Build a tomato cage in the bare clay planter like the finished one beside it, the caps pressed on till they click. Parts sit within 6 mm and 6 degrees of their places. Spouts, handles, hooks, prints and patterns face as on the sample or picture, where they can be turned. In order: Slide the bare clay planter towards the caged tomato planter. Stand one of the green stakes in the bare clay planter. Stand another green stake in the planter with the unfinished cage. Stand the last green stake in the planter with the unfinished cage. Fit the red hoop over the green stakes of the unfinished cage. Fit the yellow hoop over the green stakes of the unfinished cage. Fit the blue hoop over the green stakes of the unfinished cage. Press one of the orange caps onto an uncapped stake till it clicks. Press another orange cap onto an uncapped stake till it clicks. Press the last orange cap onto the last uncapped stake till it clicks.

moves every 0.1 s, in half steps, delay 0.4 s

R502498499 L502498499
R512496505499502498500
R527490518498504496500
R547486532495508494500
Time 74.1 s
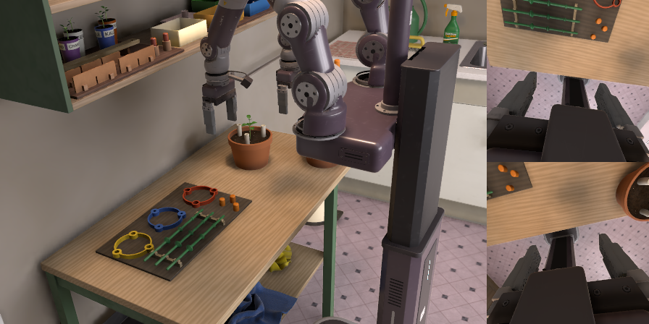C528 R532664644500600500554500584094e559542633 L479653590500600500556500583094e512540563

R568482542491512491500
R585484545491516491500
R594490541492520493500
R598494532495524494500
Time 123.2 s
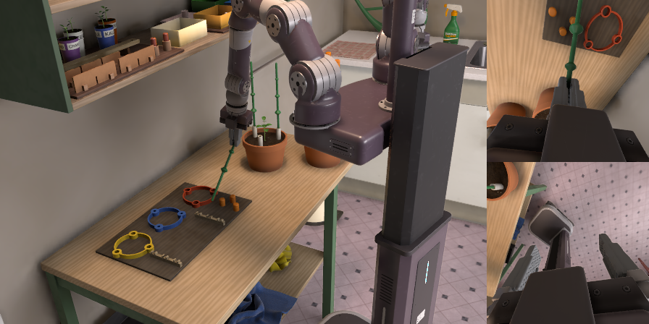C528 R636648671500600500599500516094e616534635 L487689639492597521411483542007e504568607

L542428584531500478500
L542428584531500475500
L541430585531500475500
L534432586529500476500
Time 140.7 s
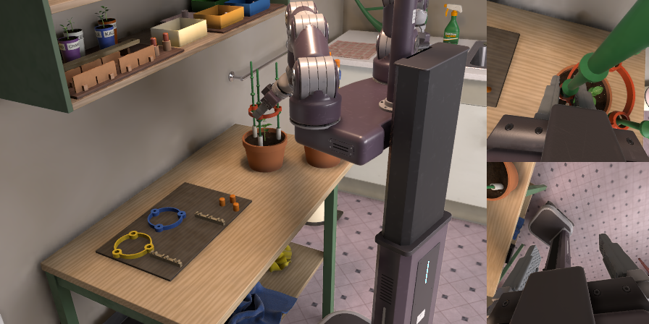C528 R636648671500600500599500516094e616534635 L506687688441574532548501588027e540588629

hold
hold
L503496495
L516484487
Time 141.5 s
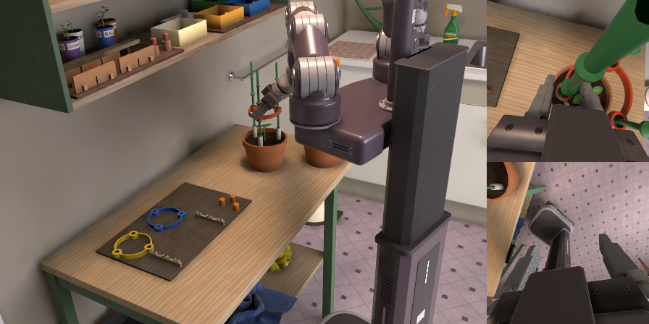C528 R636648671500600500599500516094e616534635 L506687688441574532548501588043e540588629

L498506419488484502500
L470528409486478501500
L448540408484474500500
L434546412486472499500
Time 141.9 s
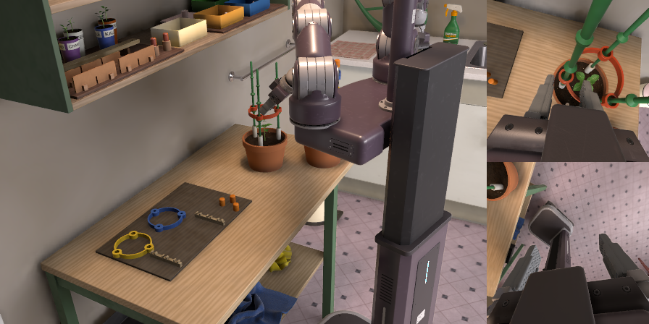C528 R636648671500600500599500516094e616534635 L514680683441574532548501588043e545579626

L428544417489470499500
L424540420490470500500
L423538421493470501500
L421536425494468499500
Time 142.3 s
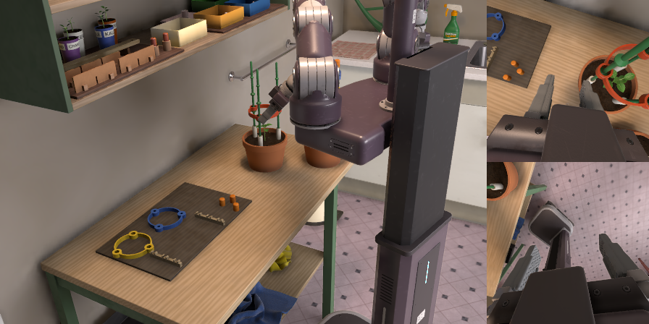C528 R636648671500600500599500516094e616534635 L509685665437576516535510593043e544578625

L421534425496468498500
L422534427497470500500
L421534425497470500500
L421532425498468501500
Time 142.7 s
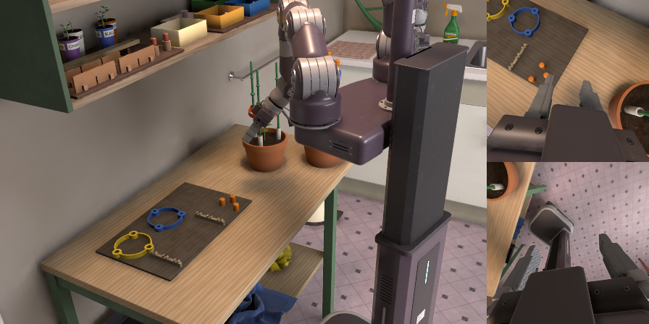C528 R636648671500600500599500516094e616534635 L493694648436577496514516598043e532584626

L423532424500468500500
L425532424500470500500
L427532420501470502500
L429530419501470502500
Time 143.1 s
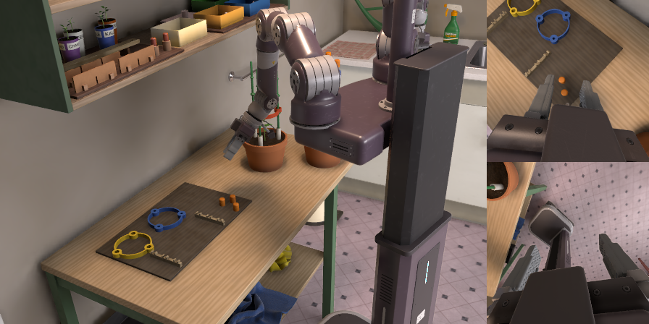C528 R636648671500600500599500516094e616534635 L478701635439577482494519598043e517591625

L429532419503472503500
L432532419504472505500
L433530418504472505500
L433530418503474507500
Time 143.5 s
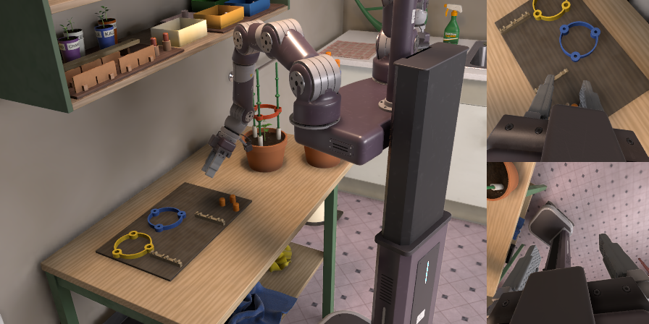C528 R636648671500600500599500516094e616534635 L461708619446577467472520594043e501598619

L435532416505474509500
L435532416506474511500
L433530418507474512500
L434530422507476515500
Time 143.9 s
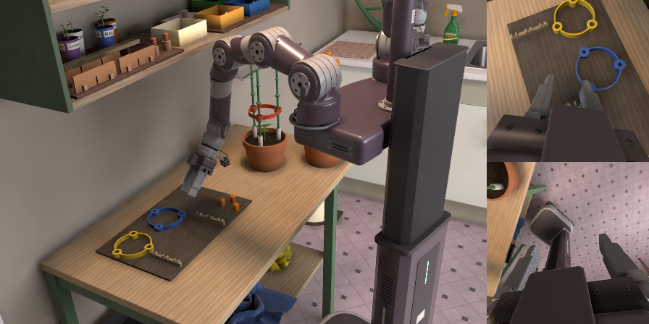C528 R636648671500600500599500516094e616534635 L444716600454577456449517584043e487606609

L436528428507478515500
L449520444506482513500
L463512463506488511500
L482506484
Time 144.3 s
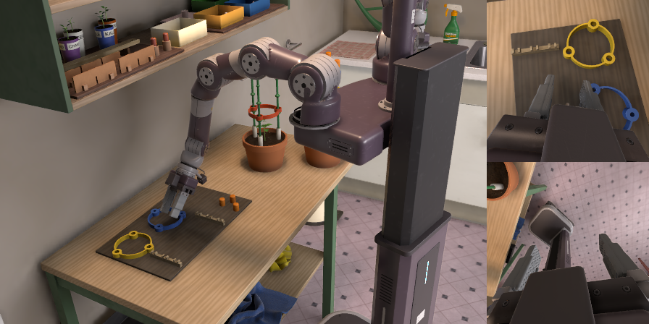C528 R636648671500600500599500516094e616534635 L430724582458576451432510573043e476615596

hold
L500496500
L500496500
hold
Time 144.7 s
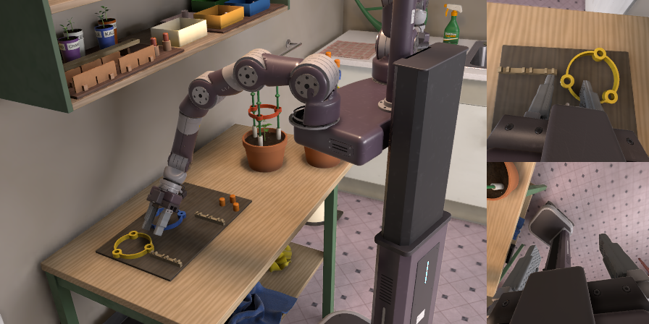C528 R635648671500600500599500516094e616534635 L419729570459575448422501563043e472624586

hold
L501498502
hold
hold
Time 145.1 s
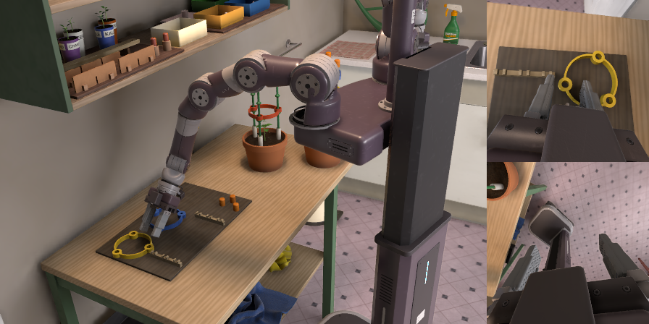C528 R636648671500600500599500516094e616534635 L418729569458575448422500563043e471624586

hold
L496510488
L489524480498500501500
L488536479
L490540482500502500500
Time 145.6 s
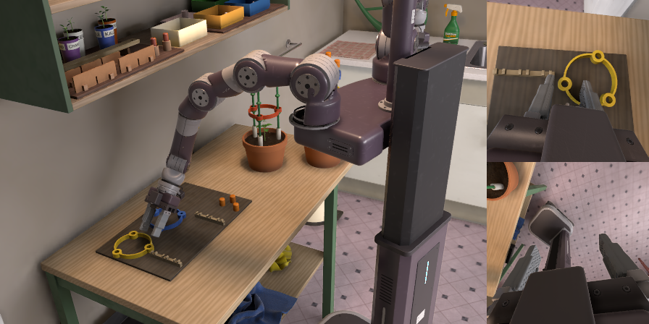C528 R636648671500600500599500516094e616534635 L418729569458575448422500563043e471624586

L495536491
L499528498
hold
L502516499503500500495
